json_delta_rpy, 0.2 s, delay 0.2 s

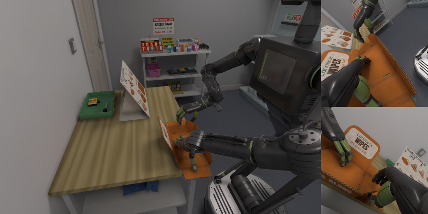R 423 -137 853, 35 1 -94, 94 -2 35, 37, tips 15 21 124, 21 72 125, 4 73 125, -12 75 122, -27 77 109. L 462 70 817, 1 -1 -100, -4 100 -1, 96, tips 15 35 107, 21 -127 109, 5 -130 107, -13 -129 106, -30 -124 85. Base. Camera 665 614 1433, -12 -84 -52, -99 16 -2

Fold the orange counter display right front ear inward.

{"right": {"position": {"x": 7.0, "y": 19.2, "z": -1.4}, "rotation": {"roll": -0.4, "pitch": 2.0, "yaw": 0.1}, "grip": 0.43}}
